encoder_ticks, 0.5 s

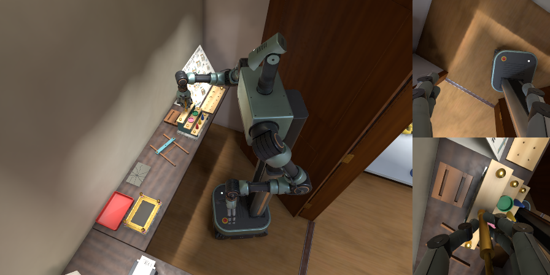R joints 1 40 106 42 -105 -167, 405 -401 197, -4 2 -100, -100 4 4, 4, tips 0 -11 146, 12 11 147, -12 10 148. L joints -43 8 126 1 -83 97, 186 281 73, 0 9 -100, 3 -100 -9, 126, tips 0 75 145, 12 -74 147, -12 -74 147. Torso joints 929. Base. Camera 370 817 1513, -5 -58 -81, -100 7 1
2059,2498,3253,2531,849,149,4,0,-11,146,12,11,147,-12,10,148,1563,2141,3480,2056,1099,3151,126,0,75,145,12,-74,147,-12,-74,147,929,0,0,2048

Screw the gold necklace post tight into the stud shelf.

2054,2506,3252,2544,860,285,0,0,3,139,12,0,142,-12,0,142,1563,2141,3480,2057,1099,3151,126,0,75,145,12,-74,147,-12,-74,147,929,0,0,2048
